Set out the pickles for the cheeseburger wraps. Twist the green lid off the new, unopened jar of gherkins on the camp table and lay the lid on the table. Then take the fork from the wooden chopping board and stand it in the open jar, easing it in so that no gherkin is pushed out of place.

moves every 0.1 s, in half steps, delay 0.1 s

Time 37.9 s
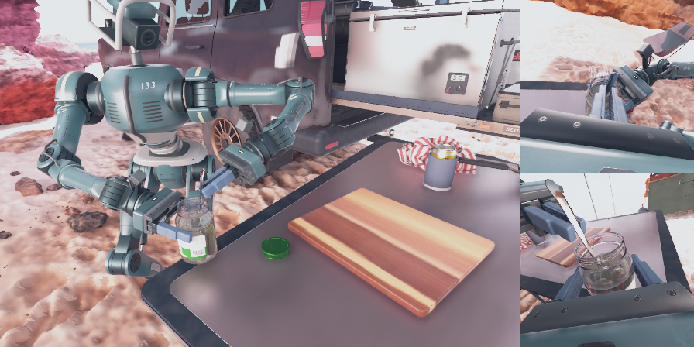C524 R465592385592521466466500406080e356578450 L468575391424539448444501583008e530544491

hold
hold
L499500501
L499502501
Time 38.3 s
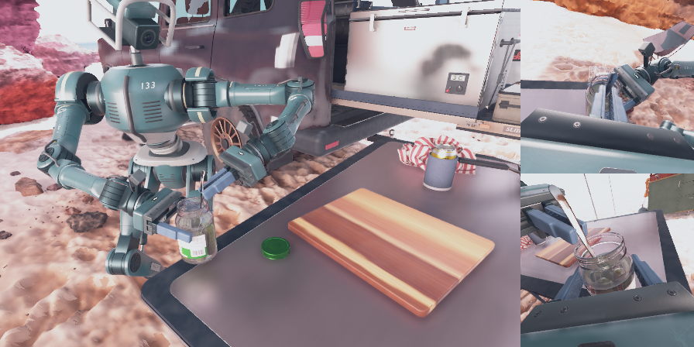C524 R465592385592521466466500406080e356578450 L468576391424539448444501583008e530544491

L500504500
L500504500
hold
L499502501500500500540
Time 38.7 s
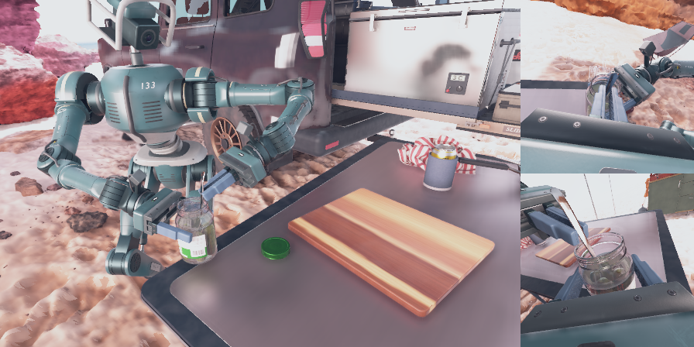C524 R465592385592521466466500406080e356578450 L468577391424538448444501583008e530545491

L500502503500500500540
L501500501500500500540
L500500500500500500540
L500500500500500500540
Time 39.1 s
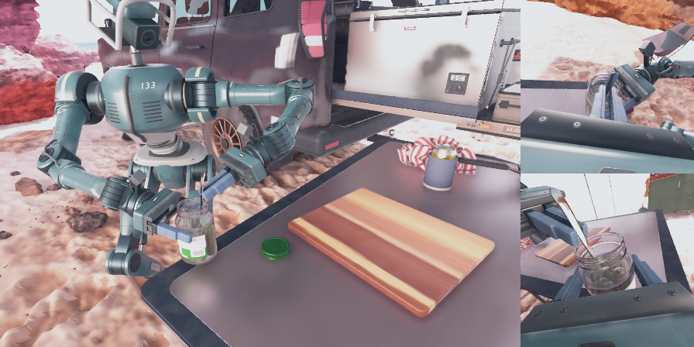C524 R465592385592521466466500406080e356579450 L468577391423538448444500583008e530545491

L499500501500500500540
L499500501501500499540
L499500501501500499540
L500500500500500500540
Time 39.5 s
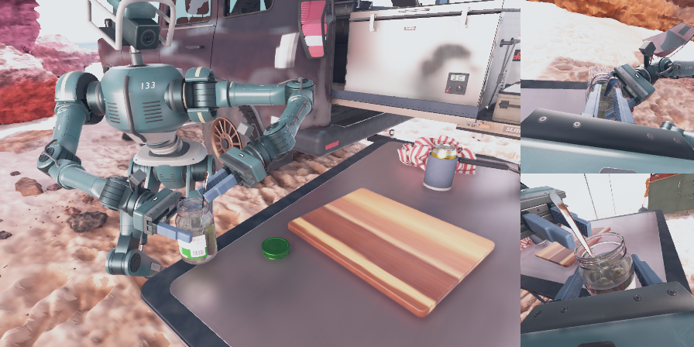C524 R465592385592521466466500406080e356578450 L468577391423538448444500583027e530545491

L500498500500500500540
L500498500500500500538
hold
hold
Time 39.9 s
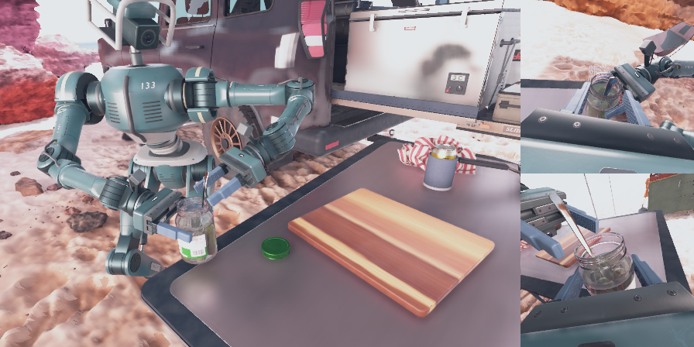C524 R465592385592521466466500406080e356578450 L468577391423538448444500583063e530545491

hold
hold
hold
hold
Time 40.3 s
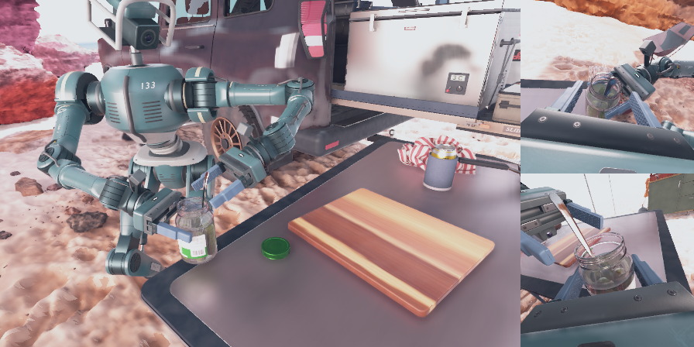C524 R465592385592521466466500406080e356578450 L468577391423538448444500583083e530545491

hold
hold
L497500500
L493500496
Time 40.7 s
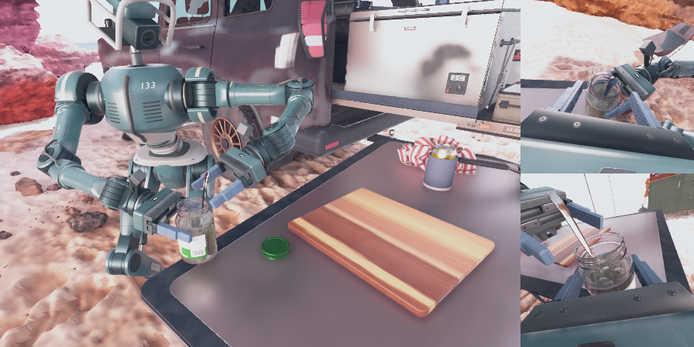C524 R465592385592521466466500406080e356578450 L468577391423538448444500583083e530545491

L489500492
L484498487
L479500485
L476502482
